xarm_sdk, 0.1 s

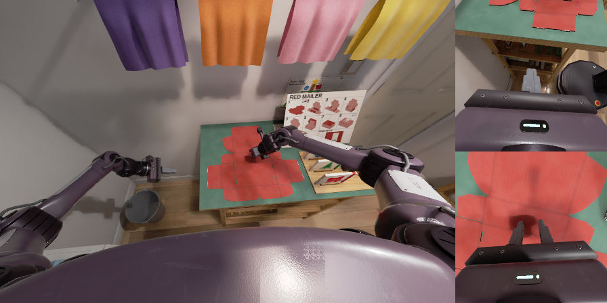R 565 -199 885, 35 11 -93, 31 -95 0, 30. L 501 242 879, 17 -75 -64, -98 -13 -11, 0. Base. Head -5 56. Camera 127 -5 1587, 55 -5 -83, -9 -100 0
right.set_servo_cartesian([564.7, -198.7, 884.8, 179.9, -21.8, 18.0])
right.set_gripper_position(232)
left.set_servo_cartesian([501.3, 241.7, 878.8, -170.2, -49.2, -89.7])
left.set_gripper_position(0)
base.move(0.0, 0.0, 0.0)
head.move(-4.9, 56.0)

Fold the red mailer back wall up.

right.set_servo_cartesian([565.3, -199.5, 871.5, 179.9, -21.8, 18.0])
right.set_gripper_position(0)
left.set_servo_cartesian([501.2, 241.5, 878.9, -170.2, -49.2, -89.7])
base.move(0.1, -0.1, 0.0)
